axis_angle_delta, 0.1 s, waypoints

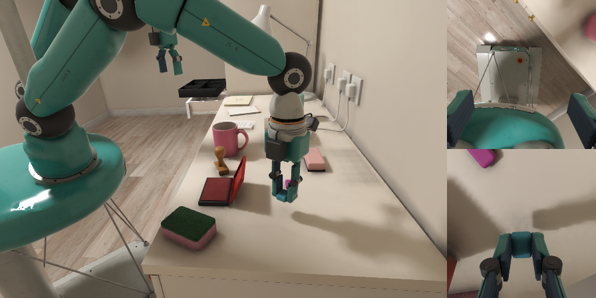R 397 -595 56, -1 1 -100, 17 -99 -1, 21. L 431 -82 249, 0 0 -100, 0 -100 0, 96. Camera 50 -881 367, 52 74 -42, 79 -61 -8

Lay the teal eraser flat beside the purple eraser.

right position: 3.3 1.4 -1.8; rotation: 0.02 -0.31 0.95 0.8; gripper: 1.4
left position: 0.0 0.0 0.0
